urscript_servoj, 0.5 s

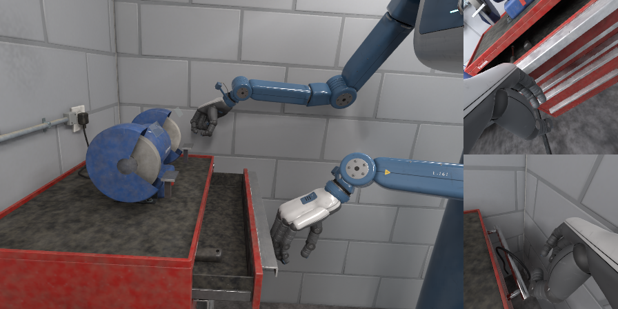R joints 15 31 -14 84 10 -55 73, 817 -451 1030, 31 28 -91, 67 -75 -1, 17, tips 24 40 155, 24 94 156, 9 62 106, -14 57 94, -30 56 84. L joints -13 12 -29 102 -18 -54 40, 489 102 855, -1 0 -100, -100 -1 1, 39, tips 21 -36 177, 30 -97 178, 6 -94 177, -18 -98 173, -39 -101 155. Torso joints 738. Camera 685 769 1315, -1 -96 -28, -100 0 6
servoj([0.2679, 0.5451, -0.2501, 1.4730, 0.1790, -0.9668, 1.2674]) # right
rq_move(224) # right
set_thumb([0.024, 0.040, 0.155]) # right
set_index([0.024, 0.094, 0.156]) # right
set_middle([0.009, 0.062, 0.106]) # right
set_ring([-0.014, 0.057, 0.094]) # right
set_little([-0.030, 0.056, 0.084]) # right
servoj([-0.2308, 0.2162, -0.5042, 1.7771, -0.3218, -0.9389, 0.6925]) # left
rq_move(183) # left
set_thumb([0.021, -0.036, 0.177]) # left
set_index([0.030, -0.097, 0.178]) # left
set_middle([0.006, -0.094, 0.177]) # left
set_ring([-0.018, -0.098, 0.173]) # left
set_little([-0.039, -0.101, 0.155]) # left
set_torso([0.738])

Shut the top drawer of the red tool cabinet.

servoj([0.2649, 0.5462, -0.2490, 1.4773, 0.1799, -0.9672, 1.2680]) # right
set_thumb([0.024, 0.039, 0.155]) # right
set_index([0.024, 0.093, 0.156]) # right
set_middle([0.009, 0.063, 0.105]) # right
set_ring([-0.014, 0.058, 0.094]) # right
set_little([-0.030, 0.056, 0.085]) # right
servoj([-0.0384, 0.2307, -0.5501, 1.6418, -0.2262, -0.9586, 0.7069]) # left
rq_move(177) # left
set_middle([0.005, -0.100, 0.178]) # left
